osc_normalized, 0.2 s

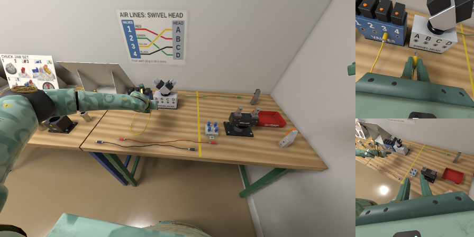R 428 -329 1335, 58 50 -65, 65 -76 0, 26. L 652 239 984, 73 1 -68, 2 -100 1, 13. Base. Camera 127 11 1434, 70 10 -71, 14 -99 0

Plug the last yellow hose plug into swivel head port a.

[0.000, 0.000, 0.000, 0.000, 0.000, 0.000, 0.54, 0.136, 0.011, -0.075, 0.000, 0.000, 0.000, 1.00, 0.000, 0.000, 0.000]
